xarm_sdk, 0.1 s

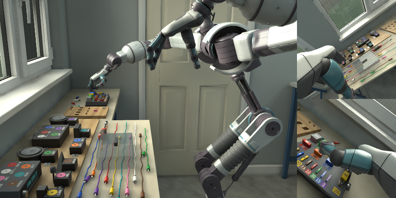R 793 -386 42, 2 2 -100, 98 22 2, 0, tips 116 60 78, 26 82 138, 9 54 93. L 362 583 369, 0 0 -100, -100 0 0, 119, tips 22 14 152, 30 -130 154, 6 -130 154. Base. Camera 445 1503 487, 0 -97 -25, -100 0 0
right.set_servo_cartesian([793.4, -386.0, 42.4, 178.8, -0.8, 102.7])
right.set_gripper_position(0)
right.move_thumb(115.6, 59.9, 78.3)
right.move_index(25.9, 82.0, 137.6)
right.move_middle(8.9, 54.4, 92.7)
left.set_servo_cartesian([362.5, 582.9, 369.0, 179.9, -0.2, -90.2])
left.set_gripper_position(850)
left.move_thumb(21.5, 13.6, 151.9)
left.move_index(29.9, -129.7, 153.6)
left.move_middle(5.8, -130.2, 154.5)
base.move(0.0, 0.0, 0.0)

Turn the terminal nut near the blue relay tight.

right.set_servo_cartesian([790.4, -385.5, 40.4, 178.8, -0.3, 87.2])
right.set_gripper_position(1)
right.move_thumb(115.6, 60.0, 78.3)
right.move_index(26.8, 76.1, 135.3)
right.move_middle(8.9, 54.4, 92.8)
left.set_servo_cartesian([361.9, 581.9, 369.3, 179.9, -0.2, -90.2])
